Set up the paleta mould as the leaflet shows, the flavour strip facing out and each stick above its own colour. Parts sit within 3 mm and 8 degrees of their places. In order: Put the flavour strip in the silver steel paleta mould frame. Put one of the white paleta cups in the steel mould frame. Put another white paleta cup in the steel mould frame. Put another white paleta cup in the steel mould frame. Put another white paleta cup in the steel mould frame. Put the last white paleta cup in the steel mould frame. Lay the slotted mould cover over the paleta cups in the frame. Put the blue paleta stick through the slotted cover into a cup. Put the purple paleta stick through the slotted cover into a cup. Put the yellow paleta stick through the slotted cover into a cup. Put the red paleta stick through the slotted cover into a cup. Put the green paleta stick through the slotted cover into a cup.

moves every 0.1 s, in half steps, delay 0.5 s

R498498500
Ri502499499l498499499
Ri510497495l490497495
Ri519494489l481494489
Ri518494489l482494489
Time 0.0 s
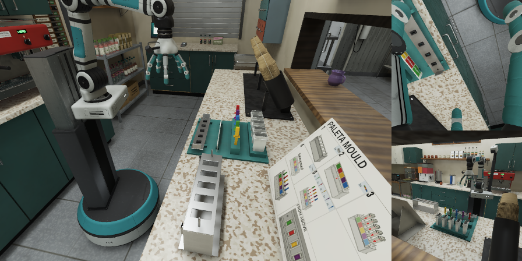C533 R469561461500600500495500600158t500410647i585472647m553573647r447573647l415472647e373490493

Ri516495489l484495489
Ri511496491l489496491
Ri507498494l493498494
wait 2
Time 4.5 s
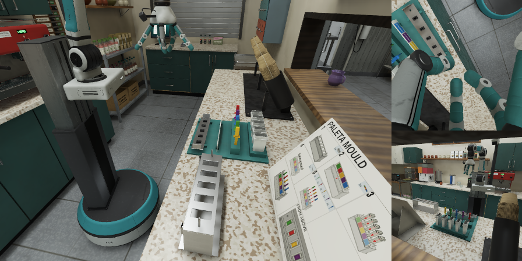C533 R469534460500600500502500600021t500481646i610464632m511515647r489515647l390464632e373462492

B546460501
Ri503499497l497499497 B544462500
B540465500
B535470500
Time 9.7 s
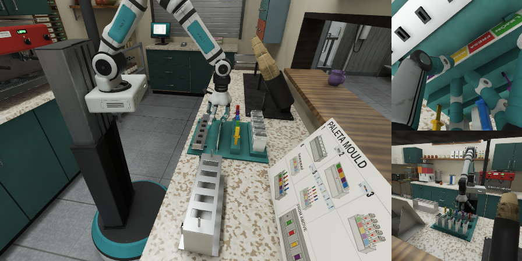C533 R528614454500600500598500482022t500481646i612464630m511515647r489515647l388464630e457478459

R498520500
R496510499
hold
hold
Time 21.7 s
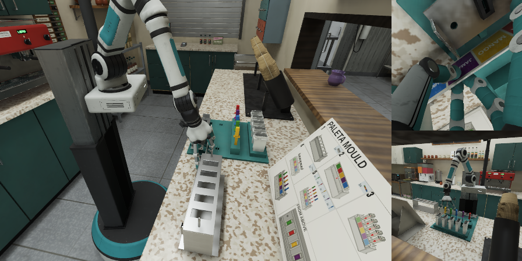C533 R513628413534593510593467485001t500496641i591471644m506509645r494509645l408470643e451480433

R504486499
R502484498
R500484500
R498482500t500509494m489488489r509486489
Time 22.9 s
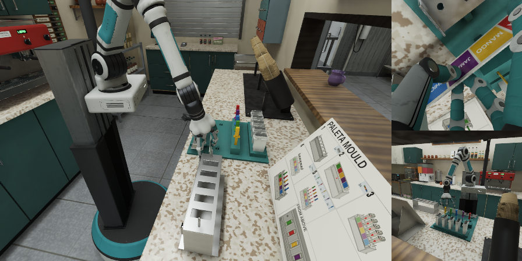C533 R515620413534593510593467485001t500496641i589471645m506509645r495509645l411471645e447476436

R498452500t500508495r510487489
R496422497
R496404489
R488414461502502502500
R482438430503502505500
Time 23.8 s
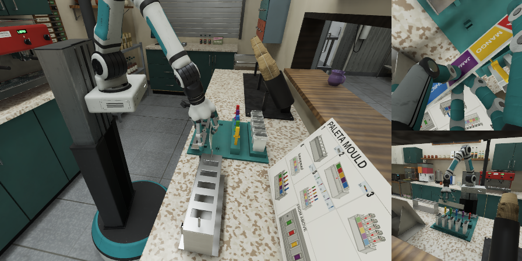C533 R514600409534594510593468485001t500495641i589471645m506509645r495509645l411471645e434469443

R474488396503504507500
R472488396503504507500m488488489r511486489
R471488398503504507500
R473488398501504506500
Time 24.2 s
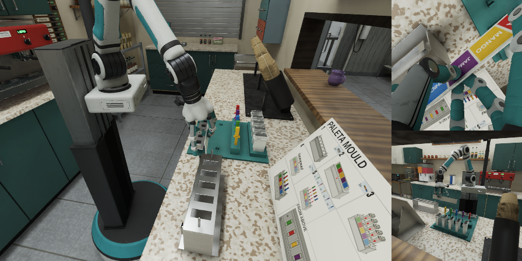C533 R509594387530595511594473482001t500495641i589471645m506509645r495509645l411471645e433470435

R473488398501502506500
R473490400501502504500
R476498415501504504500
R481508434501504504500
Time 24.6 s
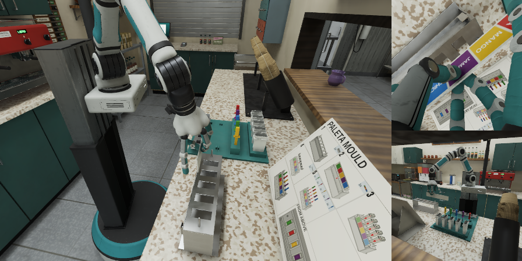C533 R502592364525596514595478479001t500495642i589471645m506508645r495509645l411471645e435476423

R490516464
R494520487
R498512500
hold
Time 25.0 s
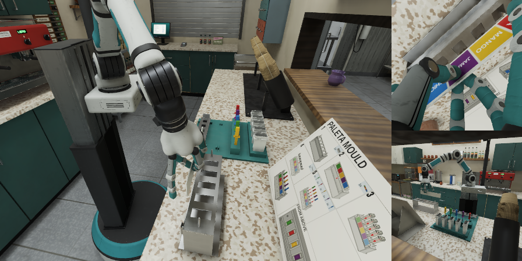C533 R497591342522596515595482476001t500495642i589471645m506508645r495509645l411471645e436485411

hold
hold
Rt500508496m487489489r512486488
hold
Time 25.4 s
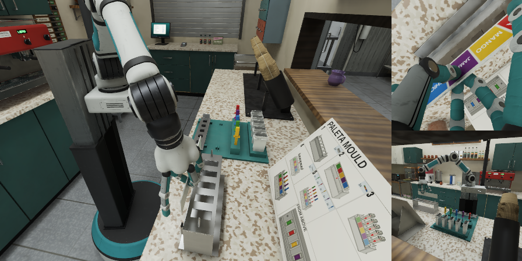C533 R495594336521597515595483475001t500495642i589471645m506508645r495509645l411471645e437489407

R497498504t500508495m491488491r508487490
Rm491487491r509486490
Rt500509494
Rm490487490
hold
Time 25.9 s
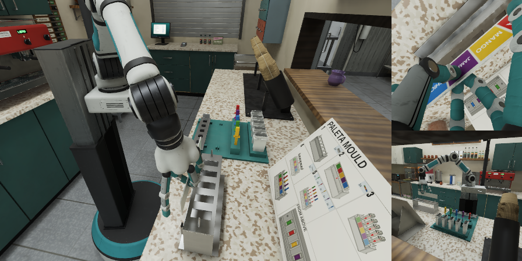C533 R495594336521597515595483475001t500495642i589471645m506508645r495509645l411471645e437489407

R500500502
R500508502504500503500
R502520502508500503500
R502530502508500503500
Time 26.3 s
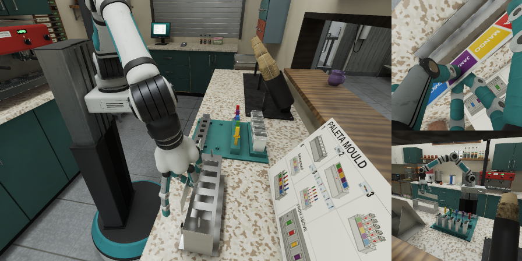C533 R495595337521597515595483475001t500495642i589471645m506508645r495508645l411471645e437489407

R500530502506500501500
R499524504504500501500
R498514502
R498506502
hold
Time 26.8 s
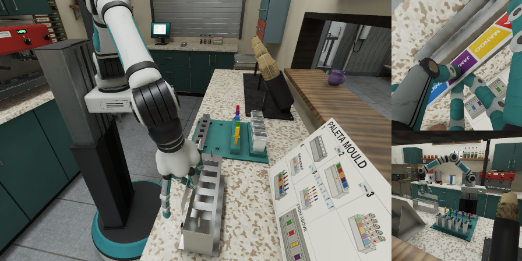C533 R496598337519596518596486475001t500495642i589471645m506508645r495508645l411471645e439492404

hold
hold
R497500504
R497506504
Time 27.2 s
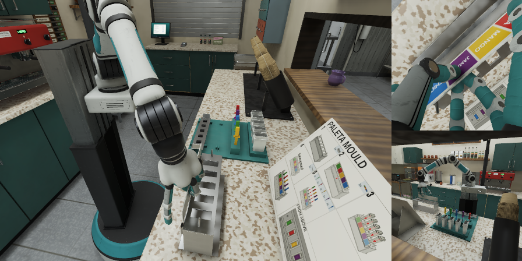C533 R496603337518596521596487475001t500495642i589471645m506508645r495508645l411471645e440495402

R500512502
R500516502
R500518502498500498500
R498518502t500509495m489487489r510486489
R497516504500500500500
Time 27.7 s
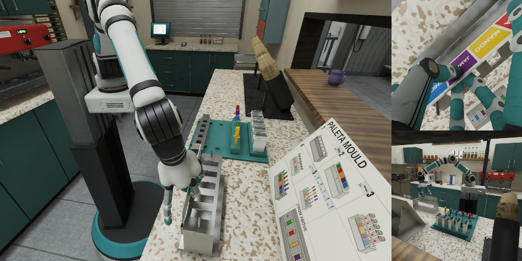C533 R496604337518596521596487475001t500495642i589471645m506508645r495508645l411471645e440495402

R500514502
R500506502
hold
hold
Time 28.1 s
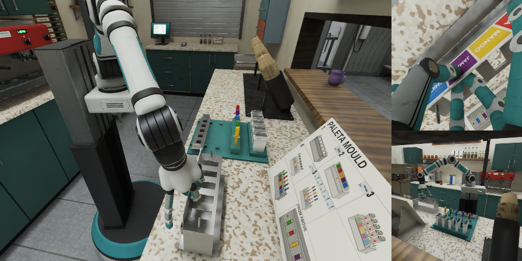C533 R496608337519596520596486475001t500495643i589471645m506508645r495508645l411471645e440497401

Rt500508495m491491492r507490492
Rt500503499m497497498r503496498
Rt500499500m500501500r500501500
hold
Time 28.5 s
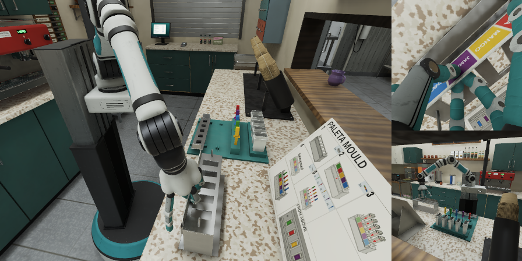C533 R496610337519596520596486475001t500494643i589471645m506507645r495508645l411471645e441497400

Rt500500499m500501499r499501500
Rt500500499
R500500502t500498499m500502499r498503500
Rm500501500r497503500
hold
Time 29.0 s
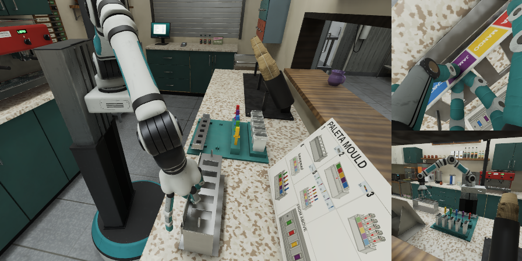C533 R496610337519596520596486475004t500492644i589471645m508508646r495509645l411471645e441497400

Rr497503501
Rr497503502
hold
Rr498503503
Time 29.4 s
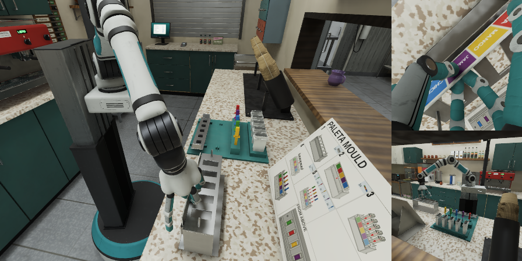C533 R496610337519596520596487475007t500490643i589471645m509510645r494510644l411471645e441498400

Rt500497501i502499499m501502500r496505503l498499499
Rt500494502i512496493m502504501r494507503l488496493
Rt500493502i513495492m502505501r493509503l485495491
Rt500494502i513495492r492509504l485495490
Ri512496491l488496491
Rt500498501i510497492r492508504l491497493
Rr492507505l494498495
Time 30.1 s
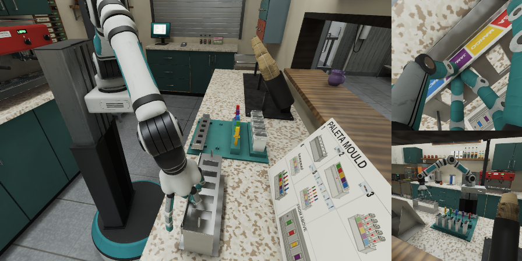C533 R496610337519596520596487475010t500488644i591471645m509511645r493511644l410471645e441498400

Rr492507505
Ri502499498r492507505
hold
R500498502t500497501m502503501r490509505
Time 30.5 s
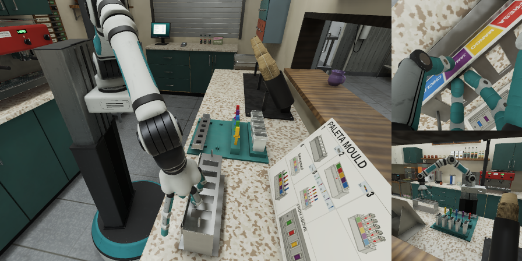C533 R496610337519596520596487475021t500482646i607465634m511515646r490515645l392465633e441498400

R500480502t500494500m504505500r487513504
R503458505500498500500t500494500m504506500r487514503
R519442522498488500500t500496500m503504500r497505499
R536442541496478499500r504497497
R547462555494470499500r506494497
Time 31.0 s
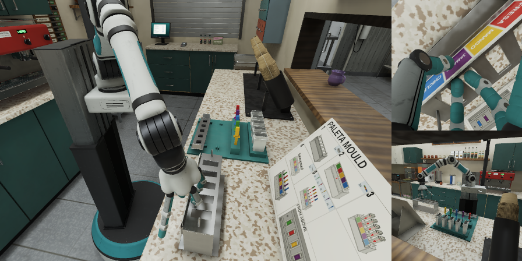C533 R496610337519596520596486475022t500481646i613463629m511515646r489515646l388464630e441497401

R554484562494464501500r505495498
R558496563494464501500
R560496563492464499500
R558496565492464499500r501499500
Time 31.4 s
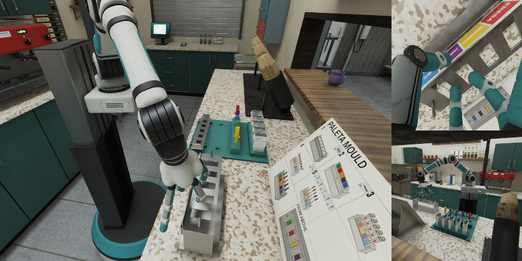C533 R499601340518596520597486481041t500475647i613463629m515521646r479527649l388464630e441492406

R557496567494464499500
R558496565494464499500
R558496565492462499500
R556496565492462499500
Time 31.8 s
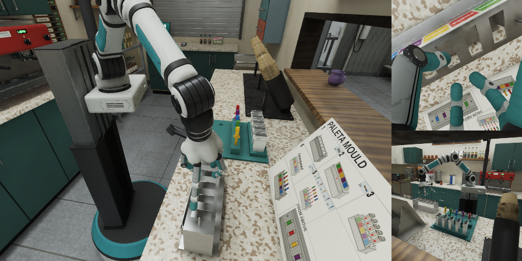C533 R512598353512597519599486508037t500474647i613463629m515521646r484522646l388464630e447490413

R556496565494464499500
R558496565494464499500
R558496563494464499500
R558496563492464499500
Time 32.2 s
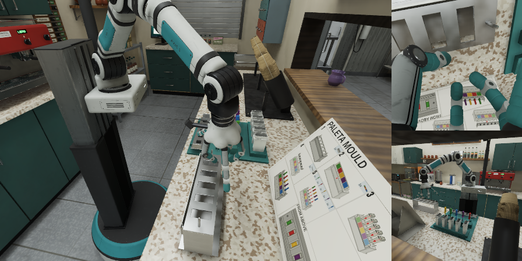C533 R525597367508598517592487536036t500474647i613463629m515521646r485521646l388464630e454490419

R556496565492464499500
R556496565494464499500
R558496563494464499500
R558496565494464499500
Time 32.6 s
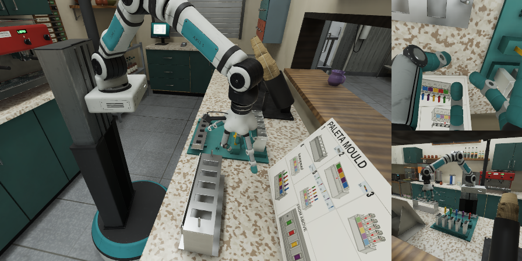C533 R538597381504599513578489561036t500474647i613463629m515521646r485521646l388464630e461491426

R556496565492464497500
R556496565492464497500
R556498563494464499500
R551506556494468499500
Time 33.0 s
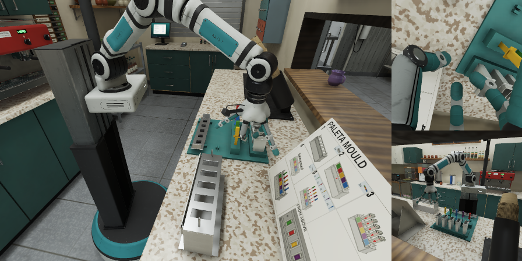C533 R551596395501600508558493581036t500474647i613463629m515521646r485521646l388464630e468495432

R541514546494474499500
R523520528496484499500
R508522512500494498500
R500512502
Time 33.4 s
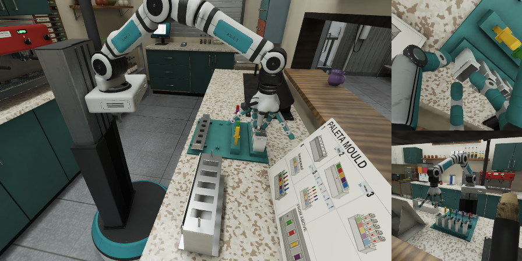C533 R565596409500600503533497594036t500474647i613463629m515521646r485521646l388464630e475500439

R496502499
R496500499500500500500
hold
R498500500
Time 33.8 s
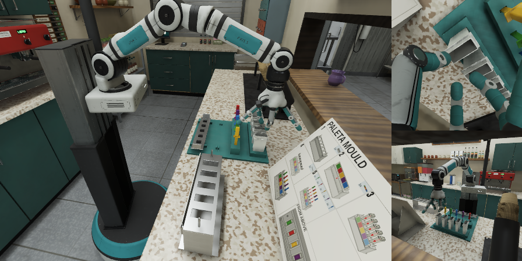C533 R573600417500600499517501599036t500474647i613463629m515521646r485521646l388464630e479505442

R496514499
R494530499
R496540499
R498538500
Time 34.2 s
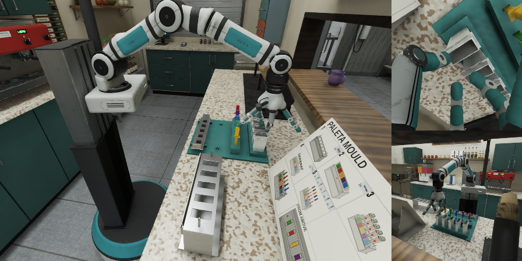C533 R573601417500600500516500599036t500474647i613463629m515521646r485521646l388464630e479505442

R498530500
R496520499
R498508500
R498500500
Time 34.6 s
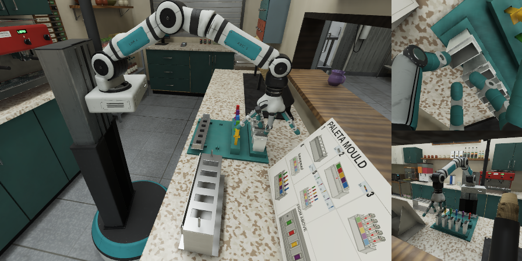C533 R572606417500600500516500599036t500474647i613463629m515521646r485521646l388464630e480507442

hold
Rt500502500m499499500r501499500
Rt500505500m497496500r503497500
Rt500505500r503496500
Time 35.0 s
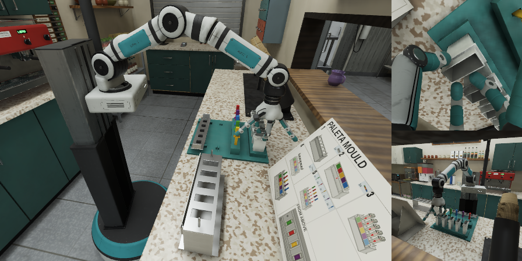C533 R572612417500600500516500599036t500474647i613463629m515521646r485521646l388464630e482509442

Rt500505500m497496500
Rt500501500m497496500r503496500
Rm497495500r503496500
Rm500499499r503496500
Rt500505498m499498498r501499499
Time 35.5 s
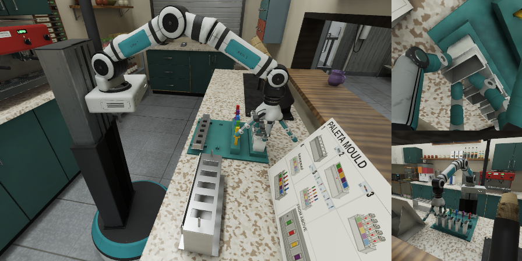C533 R572612417500600500516500599029t500478647i613463629m513519647r487519646l388464630e482509442

Rt500509496i497501503m497496497r502497497l501500501
Rt500512494i494502505m495493496r503494495l505502504
Ri494502505m495491496r504492496l508503507
Ri494502505r504491496l506502505
Ri494502505l506502505
Ri494502505l506502505
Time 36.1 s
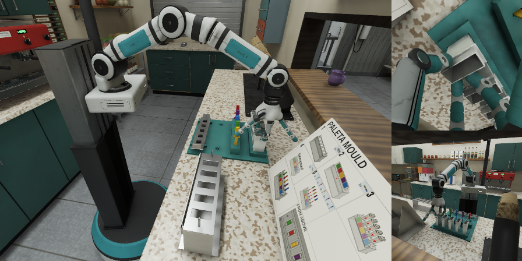C533 R572612417500600500516500599025t500479647i613463629m512517647r489516647l388464630e482509442

Ri494502504l506502504
R498496500i495502504r503491495l503501502
R498478500
R496454497i496501502m497490495
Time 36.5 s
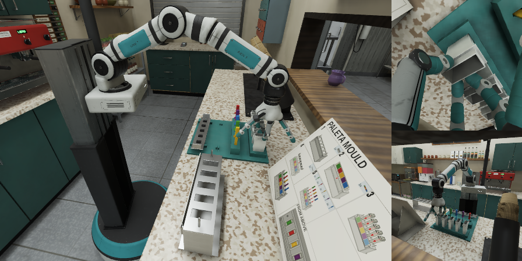C533 R572612417500600500516500599024t500480646i606465635m511517647r489517647l395466636e482509442

R492428490i500500499
R481416478i501500499
R466432453i497501502
R449458430i494502503
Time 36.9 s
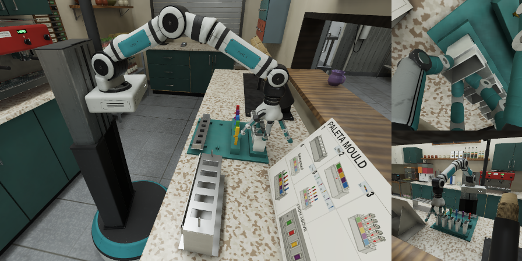C533 R572612417500600500516500599024t500480646i600468640m510517647r489516647l403469642e481509442

R443472417i496501502m498490495
R440476414i498501501r502490495
R440480416i497501501
R439480418
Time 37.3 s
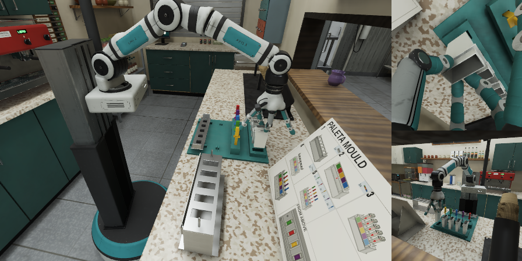C533 R570596413501600500516500599024t500480646i598468641m510517647r490516646l403469642e475500440

R441478419
R439478418
R440478416502500500500
R440478416i499500500m499490496r501490496
